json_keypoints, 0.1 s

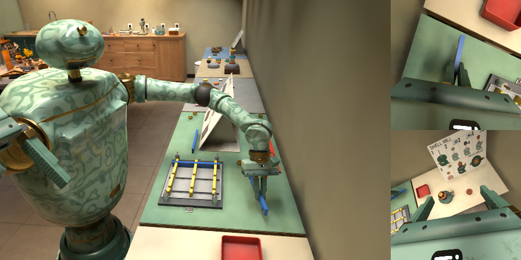R 395 -448 441, 68 -2 -73, -1 -100 2, 110. L 633 118 58, 14 -33 -94, -92 -38 0, 9. Base. Camera 658 -601 652, -29 84 -45, 95 32 -2
{"right": {"points": [313.5, -445.6, 528.9, 395.9, -383.1, 439.9, 394.5, -513.1, 442.3]}, "left": {"points": [616.3, 157.0, 170.7, 619.1, 112.3, 58.4, 646.0, 123.4, 58.5]}, "base": [0.0, 0.0, 0.000]}

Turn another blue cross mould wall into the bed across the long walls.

{"right": {"points": [313.4, -445.3, 529.0, 395.8, -382.8, 440.0, 394.4, -512.8, 442.4]}, "left": {"points": [606.5, 130.5, 182.1, 620.5, 89.1, 69.9, 637.8, 99.6, 70.0]}, "base": [-0.1, 0.1, -0.001]}
